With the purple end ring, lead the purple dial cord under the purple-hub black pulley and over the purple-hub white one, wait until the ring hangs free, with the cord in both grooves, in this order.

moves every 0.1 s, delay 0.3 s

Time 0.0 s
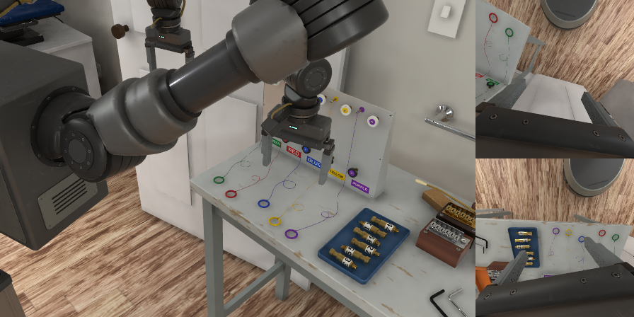C536 R533639429500600500413500550110e529539374 L461633527500600500413500549110e400559520

hold
R501503502502501499500
R503509505504502497500
R507518510508503495500
R511527515512505492500
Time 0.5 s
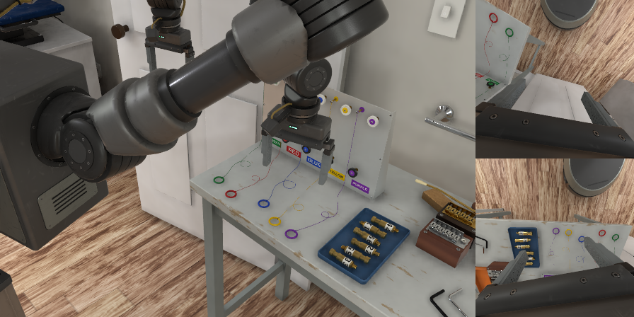C536 R533639429500600500413500550110e529539374 L461633527500600500413500549110e400559520

R513533519515507490500
R513535519515507490500
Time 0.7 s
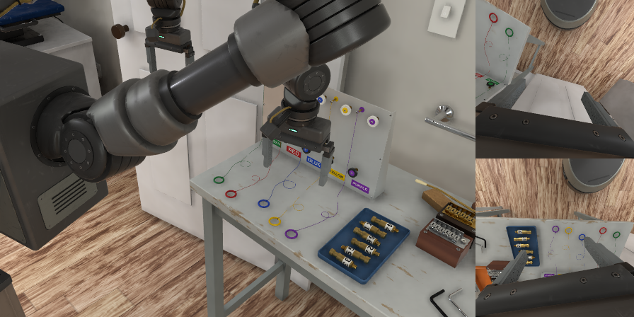C536 R534641430503600504414501551110e530541373 L461633527500600500413500549110e400559520

R512529516514506491500
R508521512511504493500
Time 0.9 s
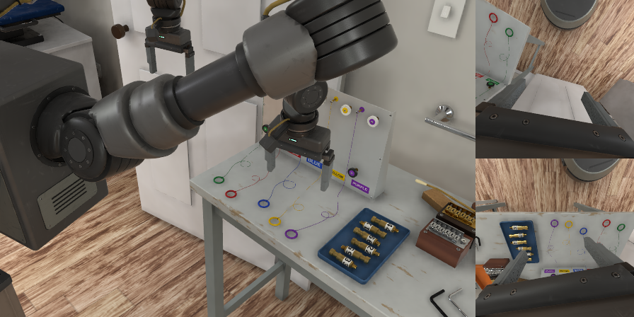C536 R536647433509599512416501554110e533545372 L461633527500600500413500549110e400559520

R505511507507503496500
R502505503
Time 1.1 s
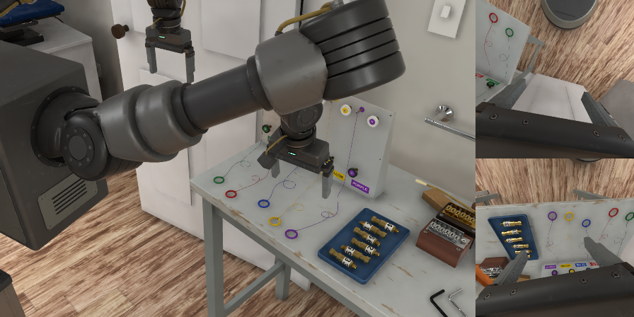C536 R539654437516596521419500558110e537552372 L461633527500600500413500549110e400559520

hold
R499500501500500499500
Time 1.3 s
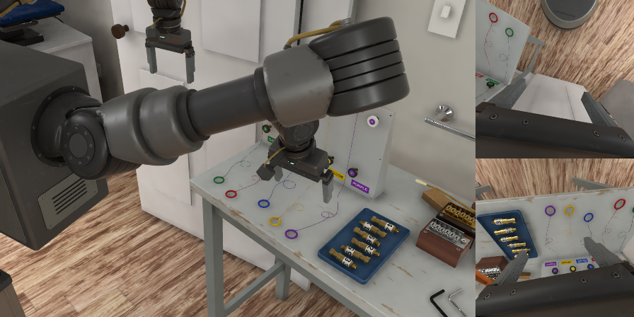C536 R541658439521594527420500560110e539557371 L461633527500600500413500549110e400559520

hold
hold
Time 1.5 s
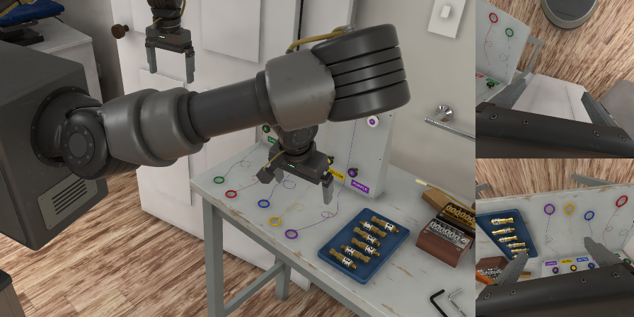C536 R541659440521593528421500561110e540559371 L461633527500600500413500549110e400559520

R498506498498501502460
R497514496495502505460
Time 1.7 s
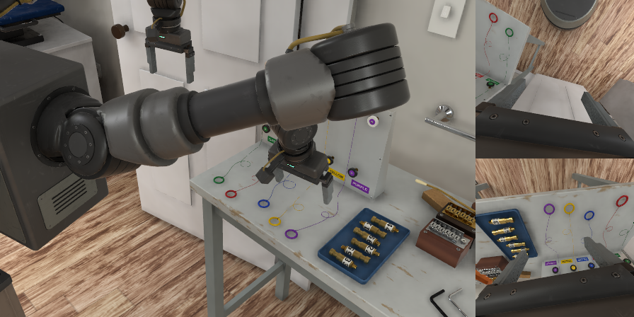C536 R541658440522593528421500561110e540559371 L461633527500600500413500549110e400559520

R495525494491504508460
R493534492488506511460
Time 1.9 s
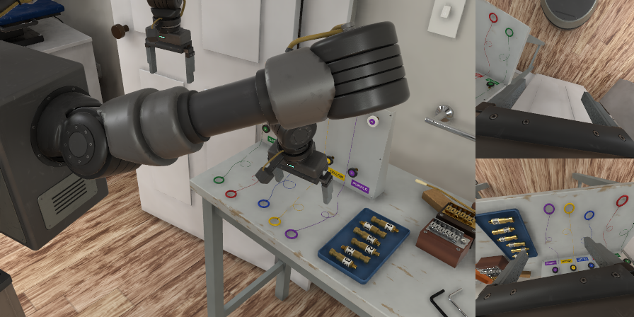C536 R541659440522593528421500561110e540558371 L461633527500600500413500549110e400559520

R491539491486507512461
R491537491487507512500
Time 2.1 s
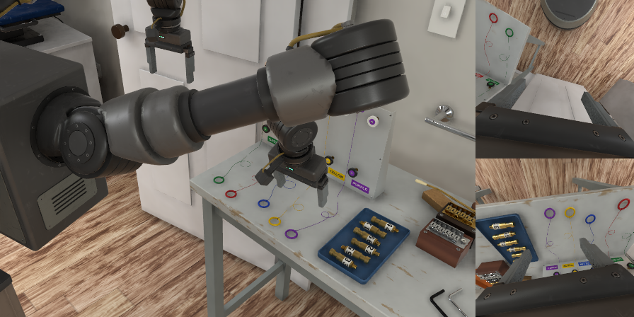C536 R540662439519595524422500563087e541559374 L461633526500600500413500549110e400559520

R492529492489505510500
R494520494493504507500
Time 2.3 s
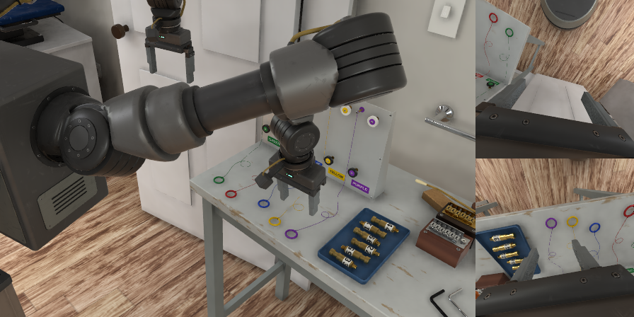C536 R539670437512598515425499566058e542559381 L461633527500600500413500549110e400559520

R497510497496502503500
hold
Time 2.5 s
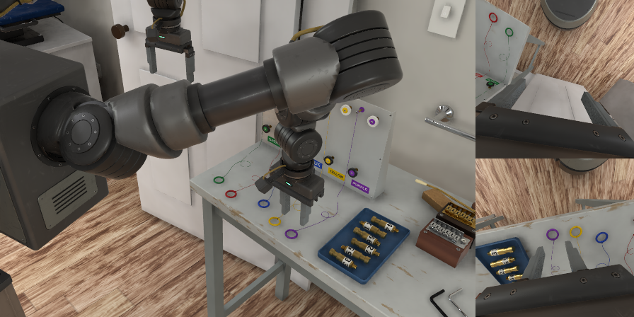C536 R537677435504600505428500570041e543562389 L461634527500600500413500549110e400559520

hold
hold
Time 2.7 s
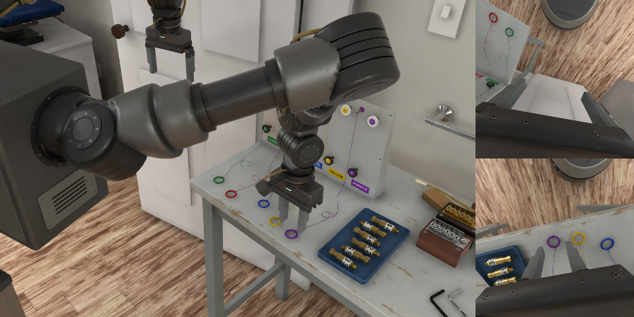C536 R536681434500600500430500571041e544564394 L461633527500600500413500549110e400559520

R500507499
R500514499
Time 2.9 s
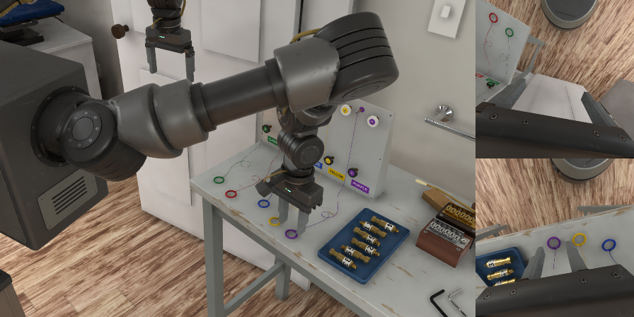C536 R536681434500600500430500571041e544564395 L461633527500600500413500549110e400559520

R500516500
R500512500
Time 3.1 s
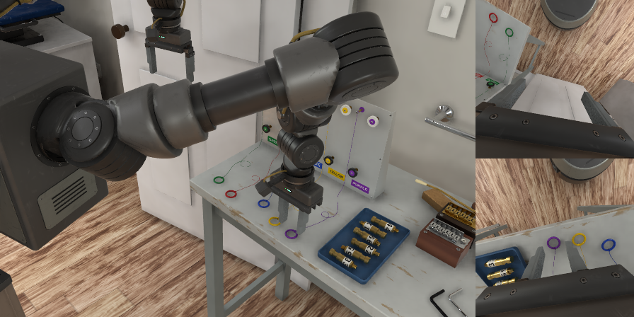C536 R536681434500600500430500571041e544564395 L461633527500600500413500549110e400559520

R500507500
hold
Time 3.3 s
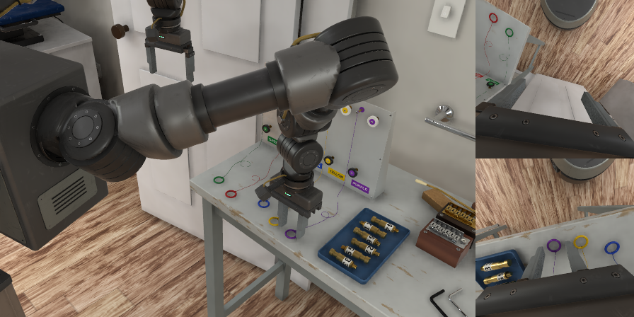C536 R536684434500600500430500571041e545566396 L461633527500600500413500549110e400559520

hold
hold
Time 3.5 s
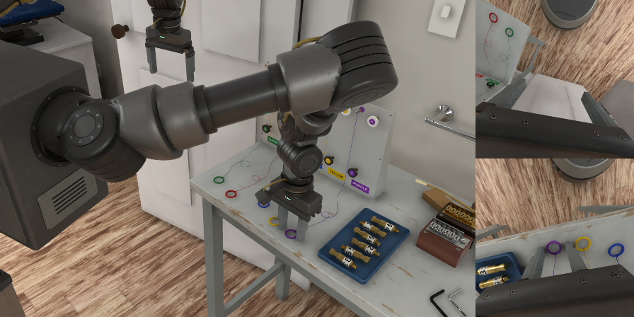C536 R536687434500600500430500571041e545568397 L461634527500600500413500549110e400559520

R500501500500500500460
hold
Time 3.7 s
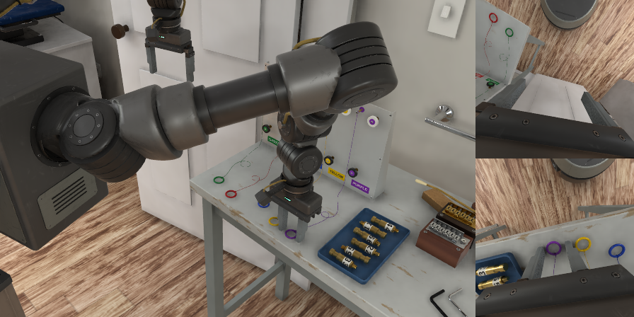C536 R536687434500600500430500571041e545568397 L461633527500600500413500549110e400559520

hold
hold
hold
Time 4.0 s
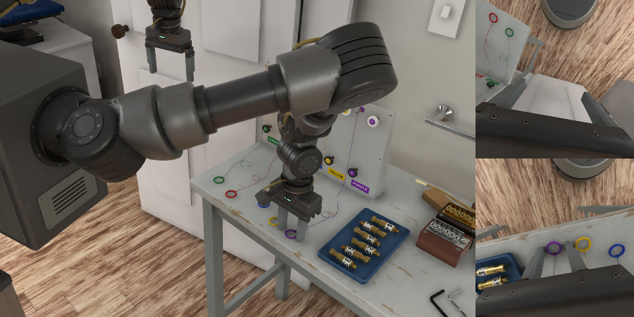C536 R536687434500600500430500571041e545568397 L461633527500600500413500549110e400559520

hold
R500495500
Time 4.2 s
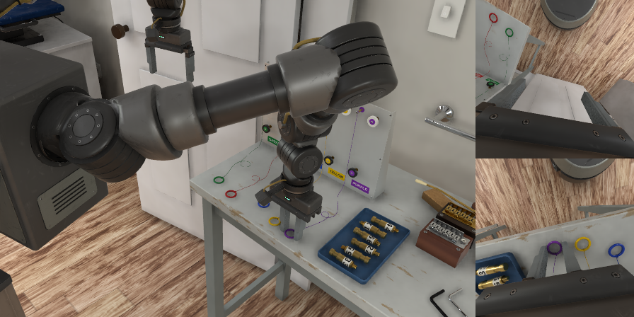C536 R536687434500600500430500571029e545568397 L461633527500600500413500549110e400559520

R503487502501500499500
R512476510504500496500
R522467518508500493500
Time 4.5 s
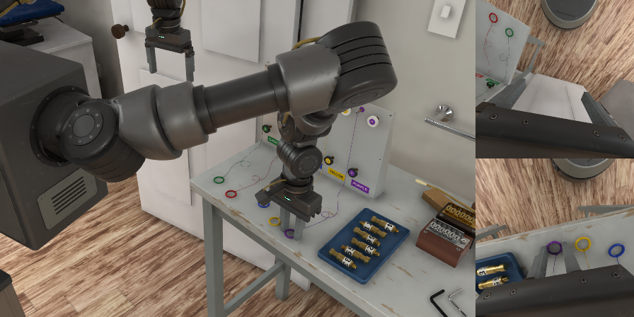C536 R536687434500600500430500571028e545568397 L461633527500600500413500549110e400559520

R530461525510500490500
R535458528511499488500
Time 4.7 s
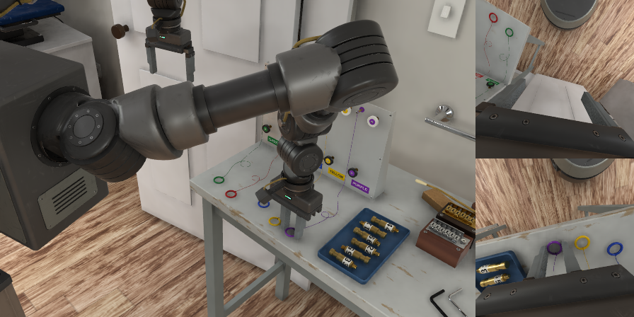C536 R536685435501600500430500571028e545567396 L461634527500600500413500549110e400560520

R537457529512499487500
R537456529512499487500
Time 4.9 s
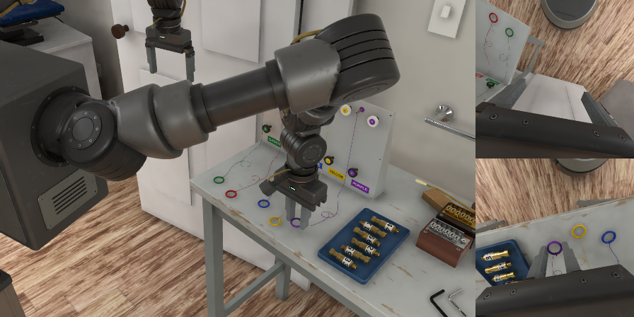C536 R540678438505600505430500571028e544563393 L461633527500600500413500549110e400559520

R536456529513500488500
R535456529512500488500
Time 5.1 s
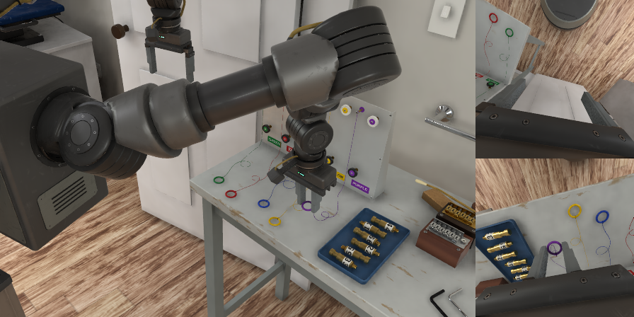C536 R547670443513598513430500571028e543560389 L461633526500600500413500549110e400559520

R534458528512500488500
R531462525510499489500
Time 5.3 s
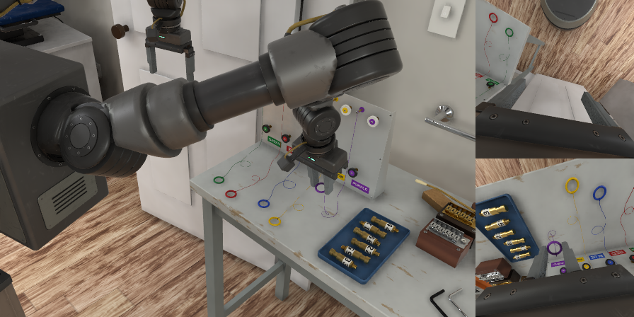C536 R555661449521595521429500571028e541557386 L461634527500600500413500549110e400559520

R523472518508499492500
R515482512505500495500
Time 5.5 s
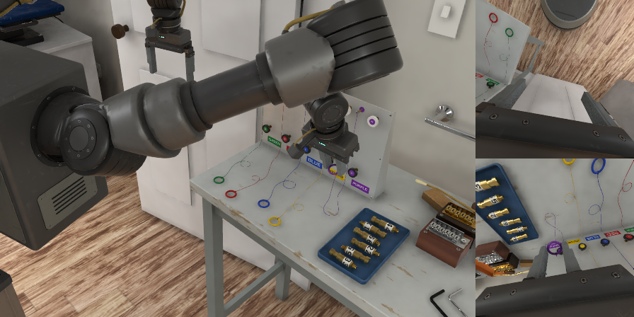C536 R562653455528591529429499571028e540555383 L461633527500600500413500549110e400559520

R507491505503500497500
R502497502
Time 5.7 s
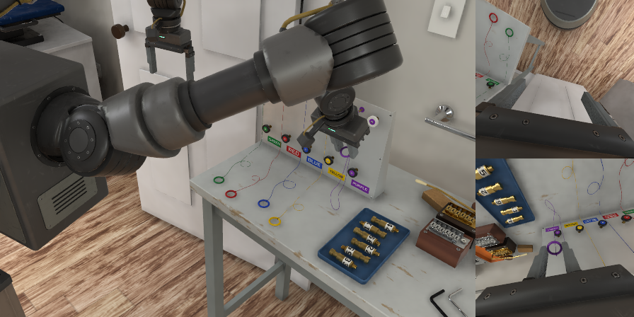C536 R568645460535587536429500570028e539554382 L461633527500600500413500549110e400559520

hold
hold
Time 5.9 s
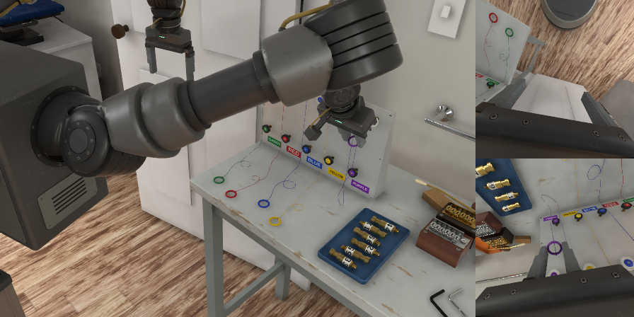C536 R571641463538584539428500570028e539553381 L461633527500600500413500549110e400559520

hold
hold
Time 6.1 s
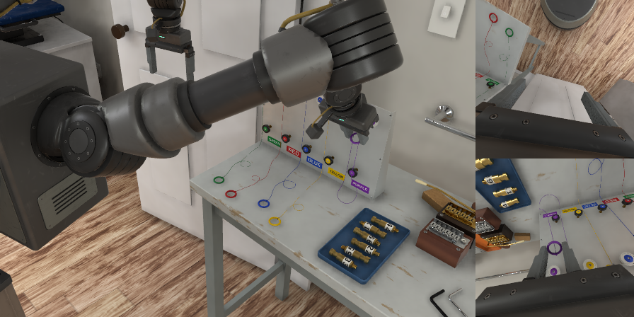C536 R572640463539583540428500570028e539553381 L461633527500600500413500549110e400559520

hold
hold
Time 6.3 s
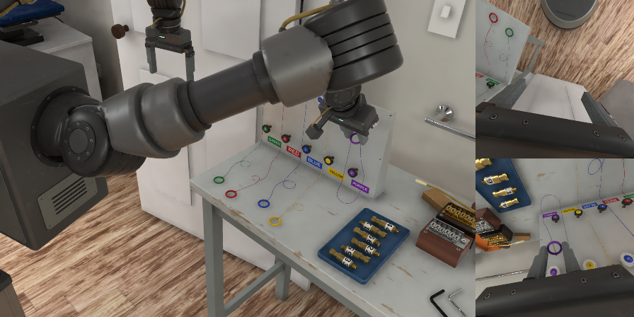C536 R572640463539583540428500570028e539553381 L461633527500600500413500549110e400559520

R500495502499501501500
R501491504498501502500
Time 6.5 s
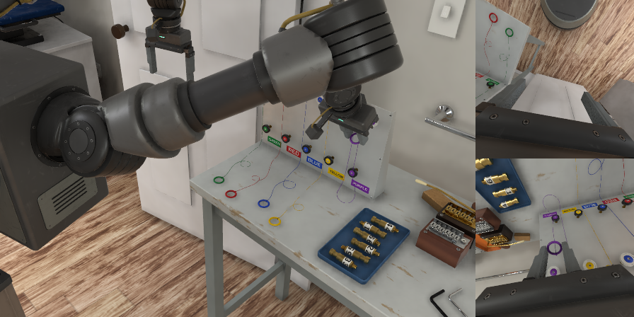C536 R572640463539583540428500570028e539553381 L461633527500600500413500549110e400559520

R502487506497501502500
R503486506497500503500
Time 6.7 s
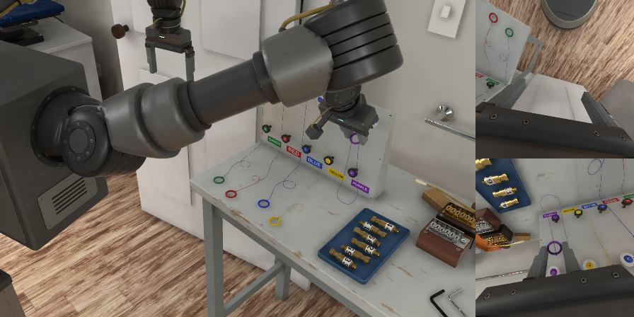C536 R572640463539583540428500570028e539553381 L461633527500600500413500549110e400559520

R503485506497500502500
R503486505498500502500
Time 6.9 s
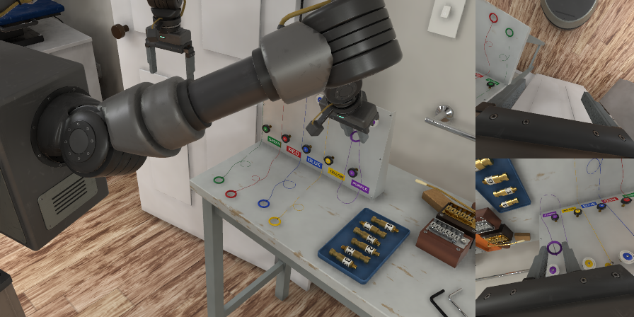C536 R572638464538584539429500570028e538552382 L461633526500600500413500549110e400559520

R501489503
R501491502
